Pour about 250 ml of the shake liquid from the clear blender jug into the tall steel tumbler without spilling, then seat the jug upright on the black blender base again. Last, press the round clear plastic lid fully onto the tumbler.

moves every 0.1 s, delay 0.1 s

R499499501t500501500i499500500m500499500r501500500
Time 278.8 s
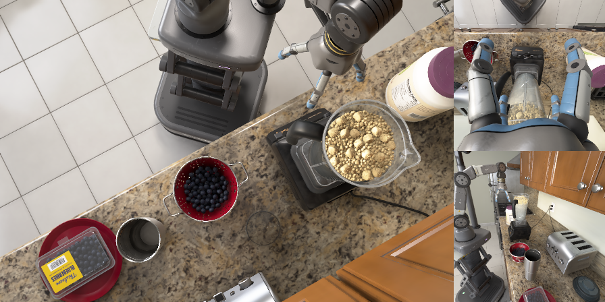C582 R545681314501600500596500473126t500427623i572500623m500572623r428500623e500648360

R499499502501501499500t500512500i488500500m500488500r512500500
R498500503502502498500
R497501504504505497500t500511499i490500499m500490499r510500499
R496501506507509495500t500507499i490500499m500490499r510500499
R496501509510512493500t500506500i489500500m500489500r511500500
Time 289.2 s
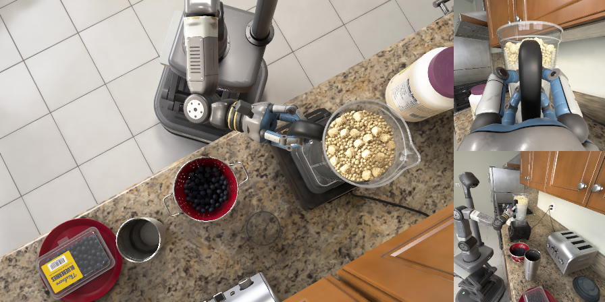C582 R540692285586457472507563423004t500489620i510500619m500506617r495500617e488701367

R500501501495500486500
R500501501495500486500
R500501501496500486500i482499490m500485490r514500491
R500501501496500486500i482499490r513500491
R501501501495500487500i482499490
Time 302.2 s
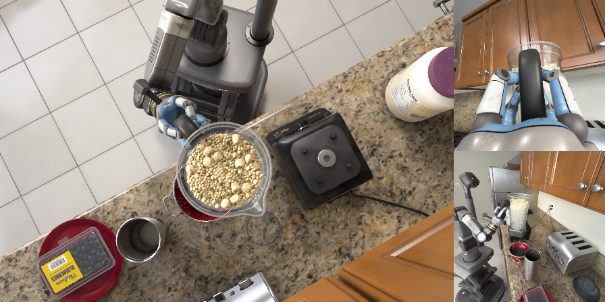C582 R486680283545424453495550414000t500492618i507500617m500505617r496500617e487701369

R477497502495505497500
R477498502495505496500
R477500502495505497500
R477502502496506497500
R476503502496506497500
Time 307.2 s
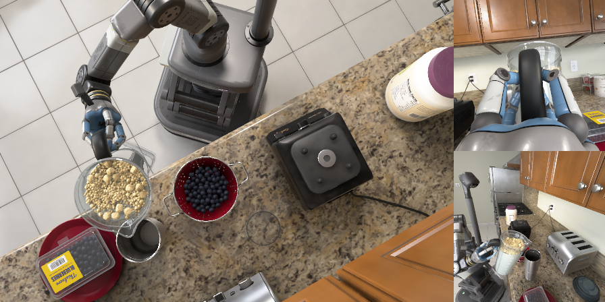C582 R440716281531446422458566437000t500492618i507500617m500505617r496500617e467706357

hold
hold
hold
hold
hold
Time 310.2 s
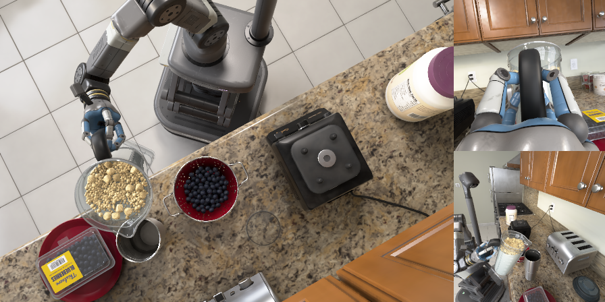C582 R440716280532449420457567440000t500492618i507500617m500505617r496500617e468706358

R501491500498500500500
R501492500499500500500
R501492500499500500500
R502492500499500500500
R502492500499500500500
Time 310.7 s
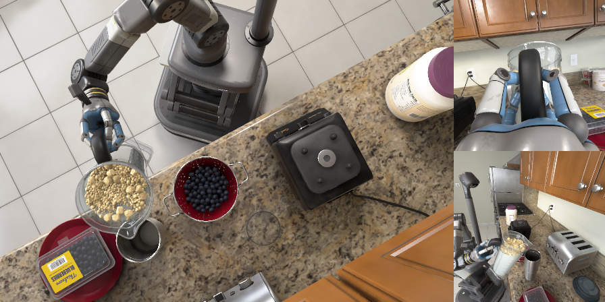C582 R440715280533455417456570444000t500492618i507500617m500505617r496500617e470705360

R501492500499500500500
R501492500499500500500
R501492500499500501500
R501492500499500501500
R501492500499501500500
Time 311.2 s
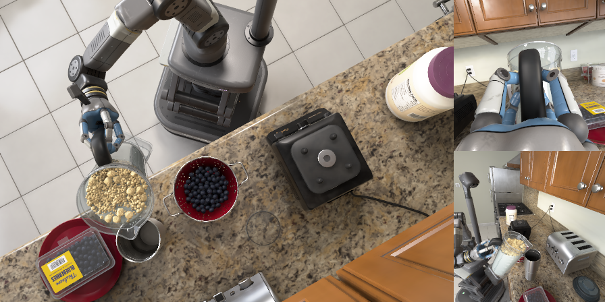C582 R441714279534460415455572448000t500492618i507500617m500505617r496500617e471704361

R501492500499501500500
R501492500500500501500
R501492499500500501500
R501492500499500500500
R501492500499500500500
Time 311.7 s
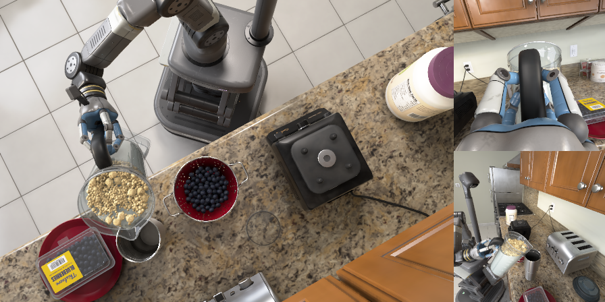C582 R441714278534466412453574453000t500492618i507500617m500505617r496500617e473703362

R501492500499500500500
R501492500499500500500
hold
R501494500498500500500
hold
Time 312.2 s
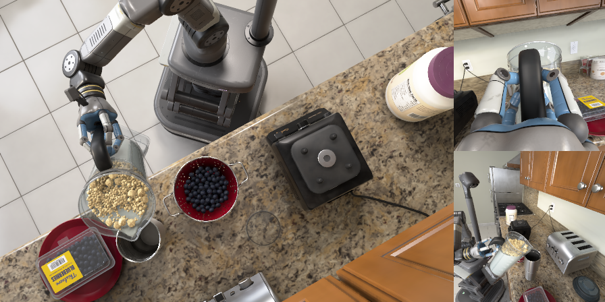C582 R441713277535470411452576455000t500492618i507500617m500505617r496500617e474703363

R501493501498500500500
hold
hold
hold
hold
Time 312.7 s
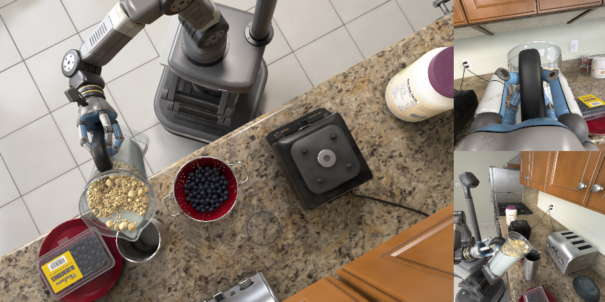C582 R441713277535471411452576456000t500492618i507500617m500505617r496500617e474703363

hold
hold
hold
hold
hold
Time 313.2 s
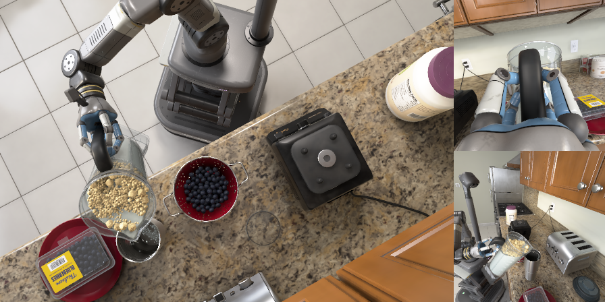C582 R441713277535471411452576456000t500492618i507500617m500505617r496500617e474703363

hold
hold
hold
hold
hold
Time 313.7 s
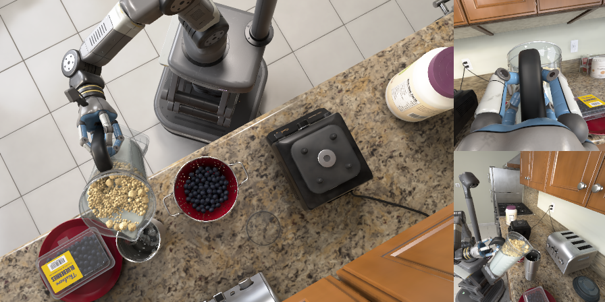C582 R441713277535471411452576456000t500492618i507500617m500505617r496500617e474703363

hold
hold
hold
hold
hold
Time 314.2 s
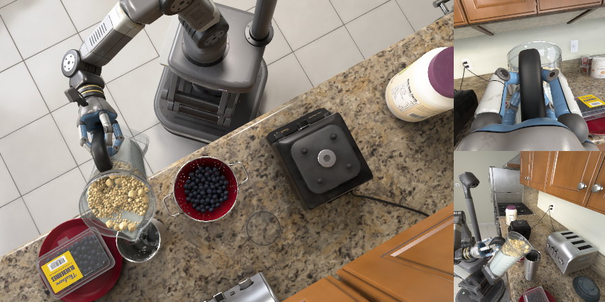C582 R441713277535471411452576456000t500492618i507500617m500505617r496500617e474703363

hold
hold
hold
hold
hold
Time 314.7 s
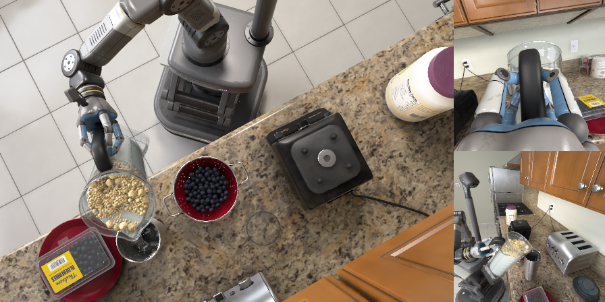C582 R441713277535471411452576456000t500492618i507500617m500505617r496500617e474703363

hold
hold
hold
hold
hold
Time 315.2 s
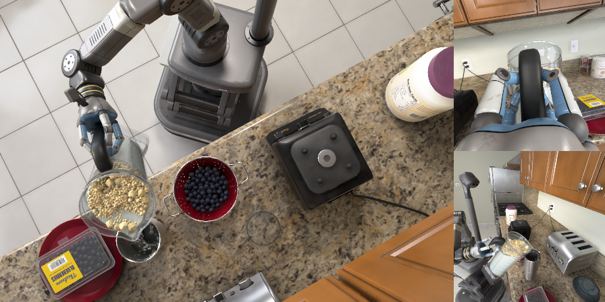C582 R441713277535471411452576456000t500492618i507500617m500505617r496500617e474703363

hold
hold
hold
hold
hold
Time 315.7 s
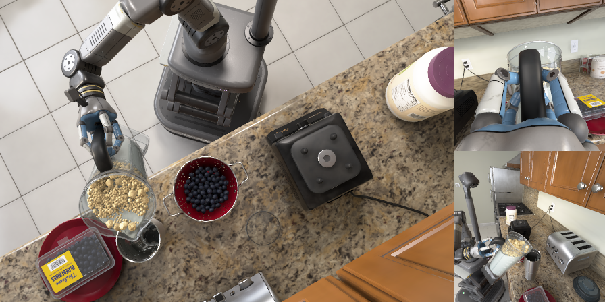C582 R441713277535471411452576456000t500492618i507500617m500505617r496500617e474703363

hold
hold
hold
hold
hold
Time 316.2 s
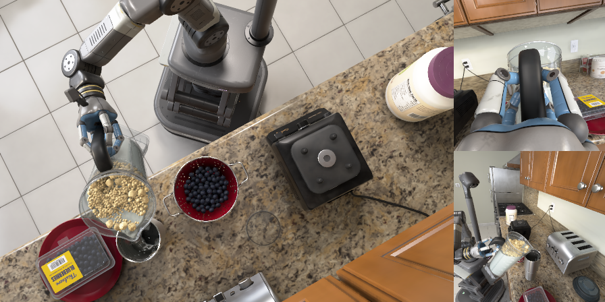C582 R441713277535471411452576456000t500492618i507500617m500505617r496500617e474703363

hold
hold
hold
hold
hold
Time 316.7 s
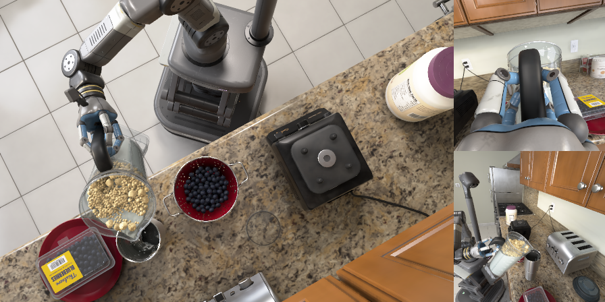C582 R441713277535471411452576456000t500492618i507500617m500505617r496500617e474703363

hold
hold
hold
hold
hold
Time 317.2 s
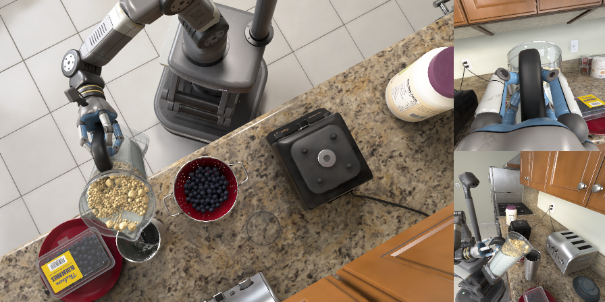C582 R441713277535471411452576456000t500492618i507500617m500505617r496500617e474703363

hold
hold
hold
hold
hold
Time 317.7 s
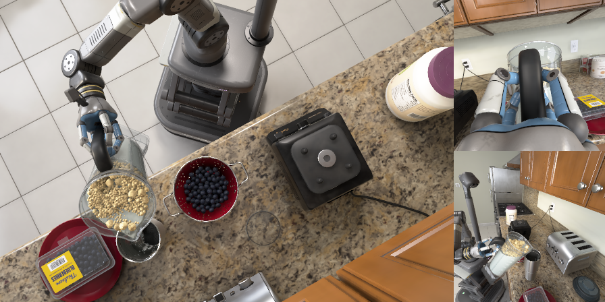C582 R441713277535471411452576456000t500492618i507500617m500505617r496500617e474703363

hold
hold
hold
hold
hold
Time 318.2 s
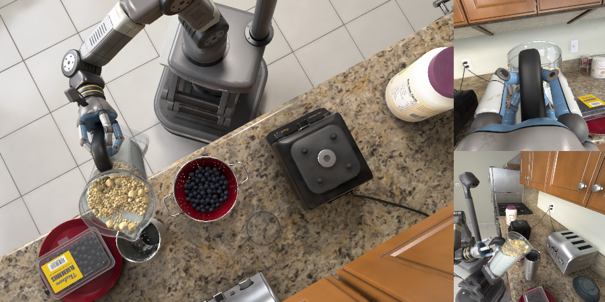C582 R441713277535471411452576456000t500492618i507500617m500505617r496500617e474703363

hold
hold
hold
hold
hold
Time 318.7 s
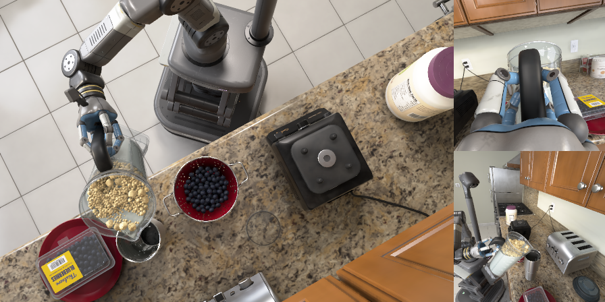C582 R441713277535471411452576456000t500492618i507500617m500505617r496500617e474703363

hold
hold
hold
hold
hold
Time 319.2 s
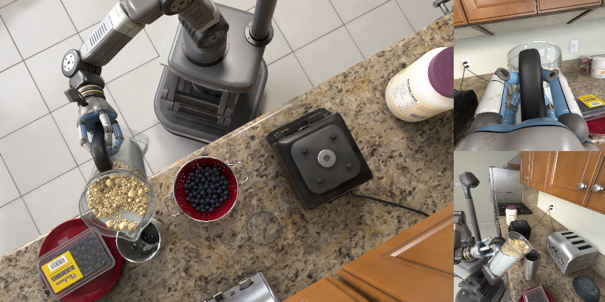C582 R441713277535471411452576456000t500492618i507500617m500505617r496500617e474703363

hold
hold
R501493501498501500500
hold
R501492501498500500500
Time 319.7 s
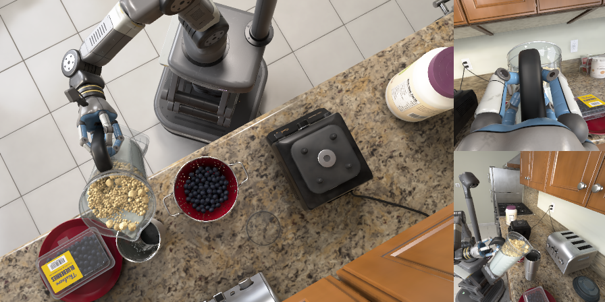C582 R441713277535472410451576457000t500492618i507500617m500505617r496500617e474703363

R501492500498500500500
R501492500499500500500
R501493500
R501493500498501500500
R501493500499501500500
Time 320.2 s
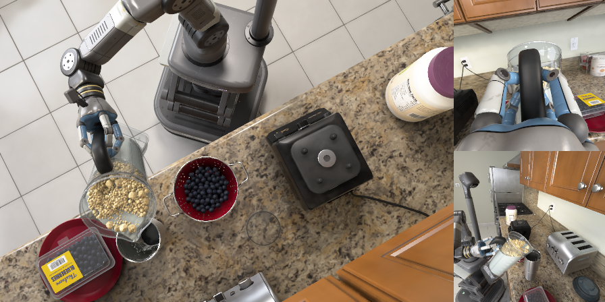C582 R442712276535475410451577459000t500492618i507500617m500505617r496500617e475703364

R501492501
R500492501499500500500
R500492501499500501500
R501492501
R501492501499500500500
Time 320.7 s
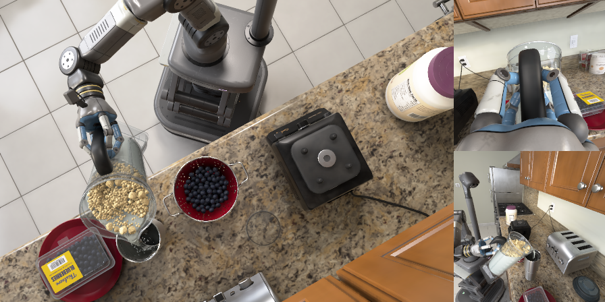C582 R442712276535478409450578462000t500492618i507500617m500505617r496500617e476703364

R501492500499500500500
R501492500499501500500
R501492501499501500500
R501492501499500501500
hold
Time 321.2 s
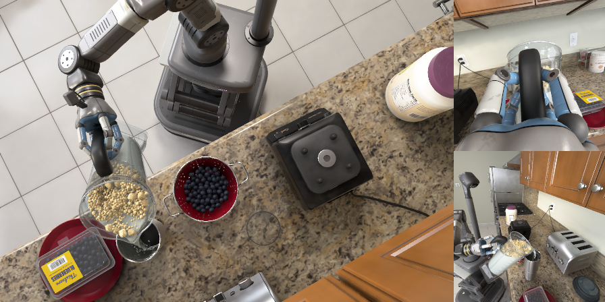C582 R442711275534481408449579464000t500492618i508500617m500505617r496500617e477702365

R500493501499500500500
R501493501500500500500
R501492501
R501492500499500500500
R501492500499500501500
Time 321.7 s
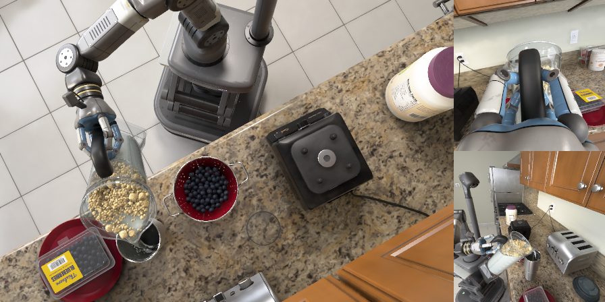C582 R442710275535484408449579467000t500492618i507500617m500505617r496500617e477702365

R501492501499500501500
R500492502500500500500
R500493501500500500500
R501493501
R501492501499500501500
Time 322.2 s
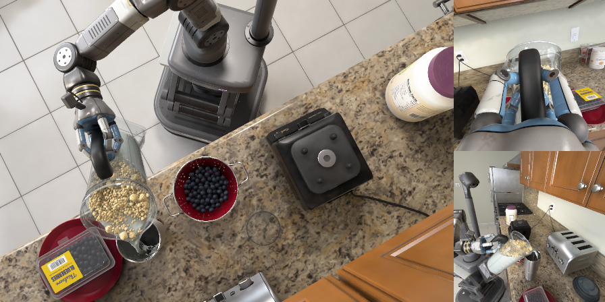C582 R442709274536487407448580469000t500492618i507500617m500505617r496500617e477702365

R501492501500500501500
hold
R501493501499500500500
hold
R500493502499501500500
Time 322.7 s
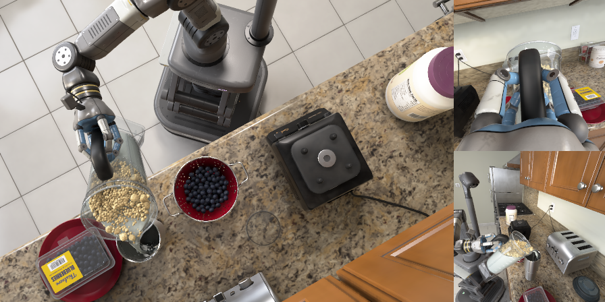C582 R443709274536489407447580471000t500492618i507500617m500505617r496500617e477702365

R500493502
R500493502499500501500
hold
hold
hold
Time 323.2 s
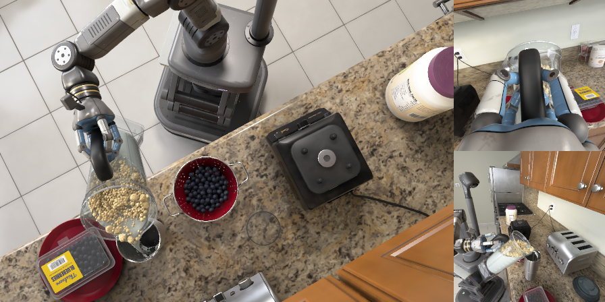C582 R442708274536491407446580472000t500492618i507500617m500505617r496500617e478702365

hold
hold
hold
hold
hold
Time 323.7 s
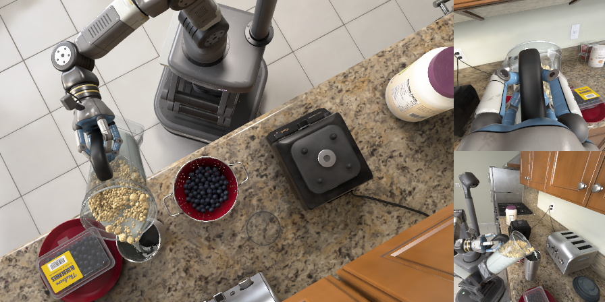C582 R442708274536491407446580472000t500492618i507500617m500505617r496500617e478702365

hold
hold
hold
hold
hold
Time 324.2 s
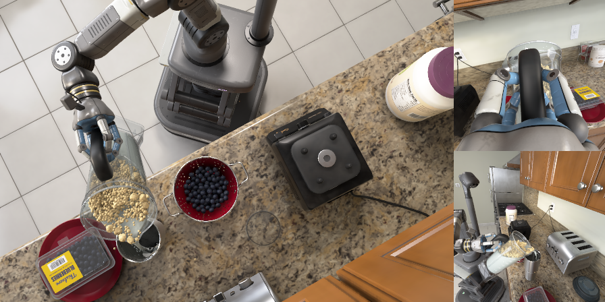C582 R442708274536491407446580472000t500492618i507500617m500505617r496500617e478702365

hold
hold
hold
hold
hold
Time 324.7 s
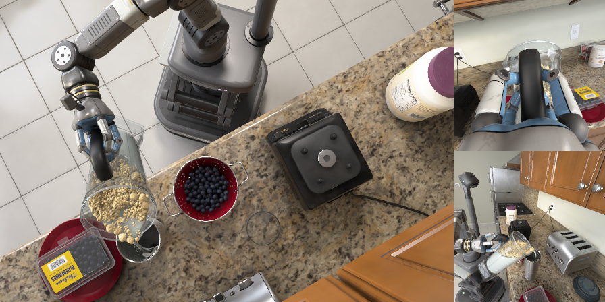C582 R442708274536491407446580472000t500492618i507500617m500505617r496500617e478702365

hold
hold
hold
hold
hold
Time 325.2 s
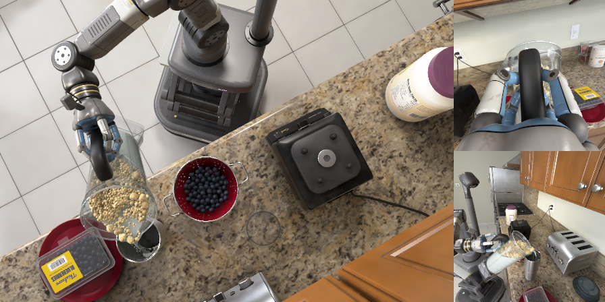C582 R442708274536491407446580472000t500492618i507500617m500505617r496500617e478702365

hold
hold
hold
hold
hold
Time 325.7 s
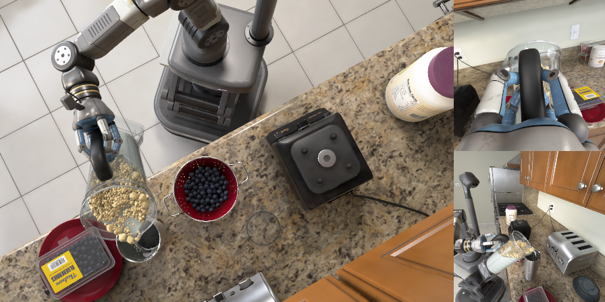C582 R442708274536491407446580472000t500492618i507500617m500505617r496500617e478702365

R501495502
R501495502498500499500
R500496503497500499500
R500497503496500499500
R500498504495500499500
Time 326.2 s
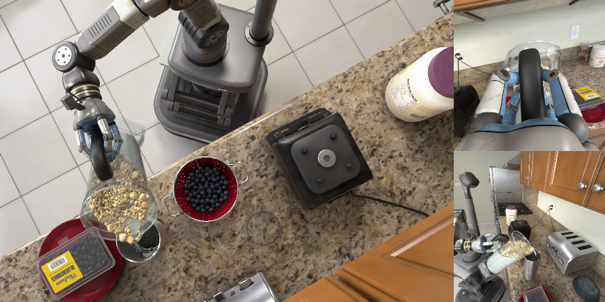C582 R442709274535489407447580470000t500492618i507500617m500505617r496500617e477702365

R500498504495500499500
R499498504495501499500
R499498504494500499500
R500498504494500498500
R500498504494500498500
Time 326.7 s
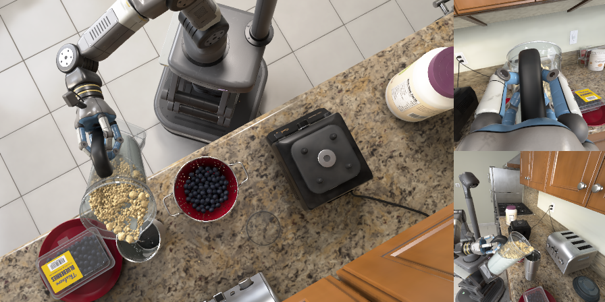C582 R442710275535483408448578466000t500492618i507500617m500505617r496500617e477702365

R500498504493500498500
R500498504493500499500
R499498504494500499500
R499497505494500498500
R500497504494500498500
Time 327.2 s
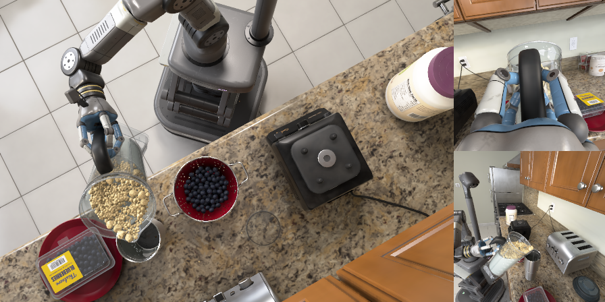C582 R441712277534474410451577459000t500492618i507500617m500505617r496500617e475703364

R500497503494500499500
R500496503495500499500
R500496503496500499500
R500495503496500499500
R500495502496500499500
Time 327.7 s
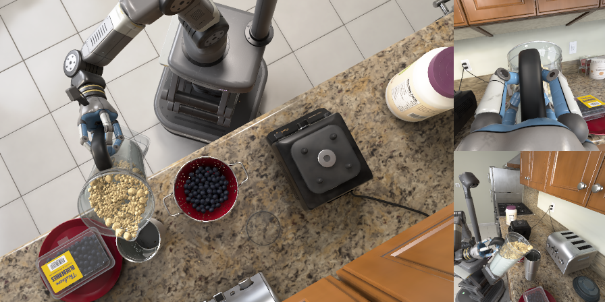C582 R441714278534469411452576455000t500492618i507500617m500505617r496500617e474703363

R501494501496500499500
R501494501
hold
hold
hold
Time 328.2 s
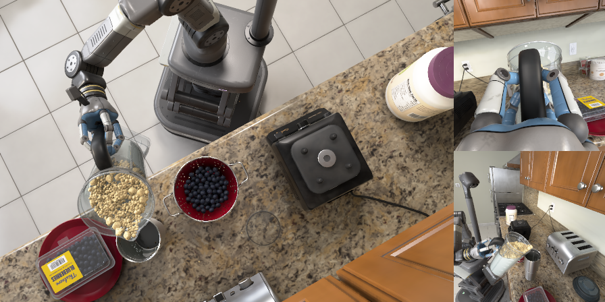C582 R441714278534468412452575454000t500492618i507500617m500505617r496500617e473703363

hold
hold
hold
hold
hold
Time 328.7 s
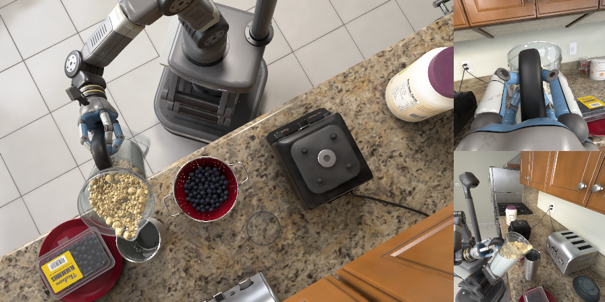C582 R441714278534468412452575454000t500492618i507500617m500505617r496500617e473703363

hold
hold
hold
hold
hold
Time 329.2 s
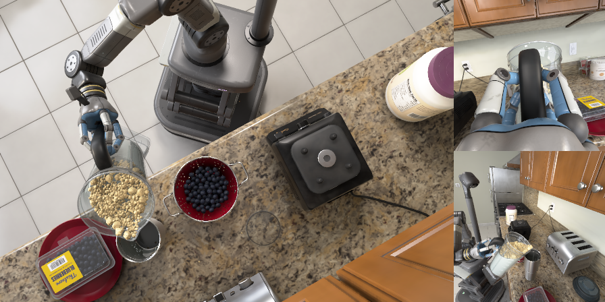C582 R441714278534468412452575454000t500492618i507500617m500505617r496500617e473703363

hold
hold
hold
hold
hold
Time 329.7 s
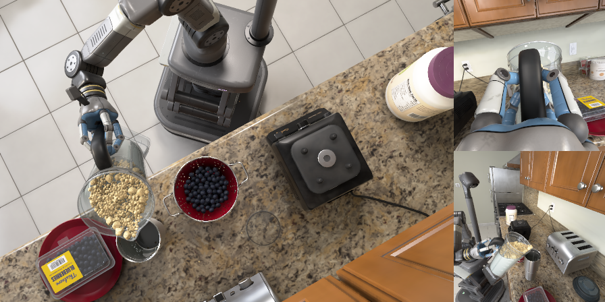C582 R441714278534468412452575454000t500492618i507500617m500505617r496500617e473703363

hold
hold
hold
hold
hold
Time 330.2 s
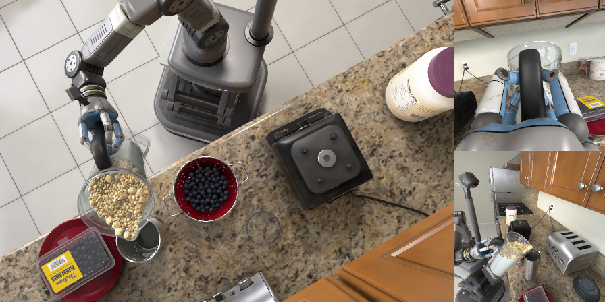C582 R441714278534468412452575454000t500492618i507500617m500505617r496500617e473703363

hold
hold
hold
hold
hold
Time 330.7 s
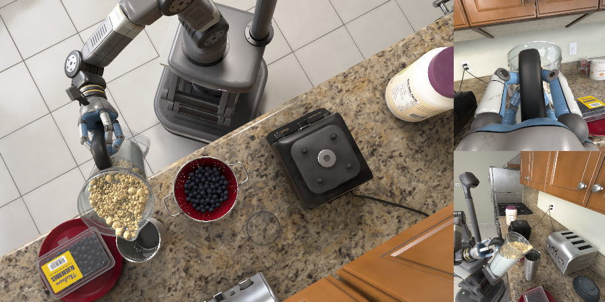C582 R441714278534468412452575454000t500492618i507500617m500505617r496500617e473703363

hold
hold
hold
hold
hold
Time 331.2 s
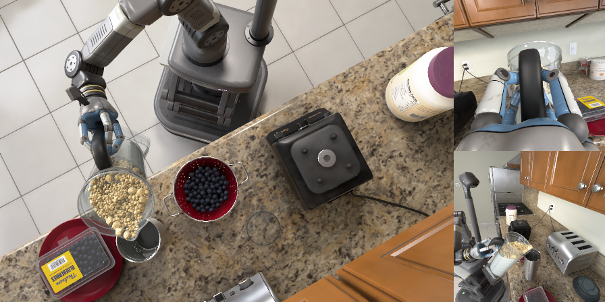C582 R441714278534468412452575454000t500492618i507500617m500505617r496500617e473703363

hold
hold
hold
hold
hold
